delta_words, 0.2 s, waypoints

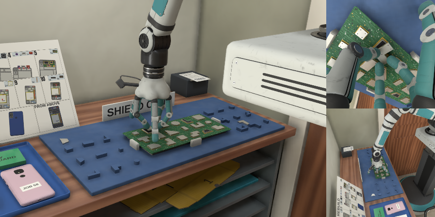R -13 425 975, 0 100 0, 91 0 42, 19, tips 0 -14 144, 89 -29 145, 13 14 146, -13 14 145, -100 -33 140. Base. Camera 474, 2 36 93, 100 -5 0

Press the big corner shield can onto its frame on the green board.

R left 2 down 1 near 2 ccw 8 close 15t500501499i500499500m497499499r503499499l500500500 B500500500
